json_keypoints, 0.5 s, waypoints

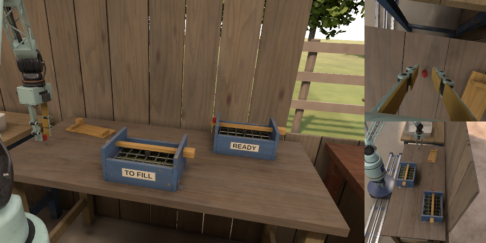R 636 343 62, 0 0 -100, 100 0 0, 44. Base. Camera -301 -507 580, 92 17 -37, 19 -98 4
{"arm": {"points": [636.0, 342.4, 181.5, 603.5, 342.8, 61.6, 667.6, 342.8, 61.4]}, "base": [0.0, 0.0, 0.000]}

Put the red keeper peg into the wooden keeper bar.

{"arm": {"points": [635.8, 340.5, 181.5, 619.6, 342.7, 61.6, 651.7, 342.8, 61.5]}, "base": [0.0, -0.5, 0.000]}
